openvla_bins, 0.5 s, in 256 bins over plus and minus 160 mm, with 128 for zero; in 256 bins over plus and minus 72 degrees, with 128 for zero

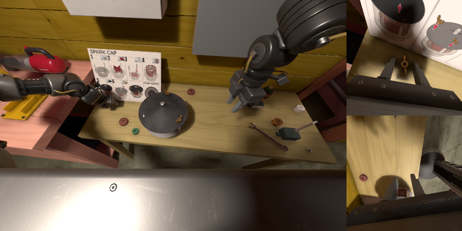R 231 -40 450, 0 52 85, 16 84 -52, 34. L -397 -75 754, -2 11 99, 100 -4 2, 46. Base. Camera 619, 0 -53 -85

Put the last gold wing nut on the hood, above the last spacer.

128 128 128 128 128 128 78 128 128 128 128 128 128 0 128 128 128
